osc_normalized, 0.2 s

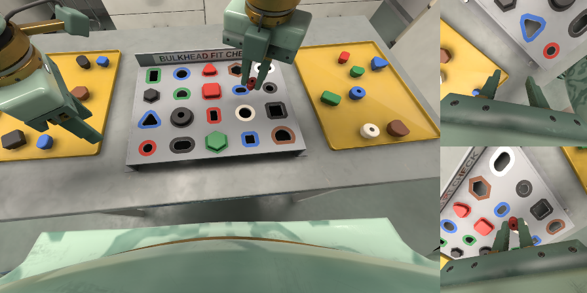R 445 -75 102, 1 0 -100, -45 -89 -1, 18. L 359 223 97, -1 0 -100, -84 -55 1, 50. Base. Head -2 66. Camera 191 -2 357, 41 -2 -91, -4 -100 0

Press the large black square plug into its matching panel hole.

[-0.134, 0.247, -0.002, 0.000, 0.000, 0.000, 1.00, 0.027, 0.257, 0.000, 0.000, 0.000, 0.000, 0.10, 0.000, 0.000, 0.000, 0.000, 0.000]
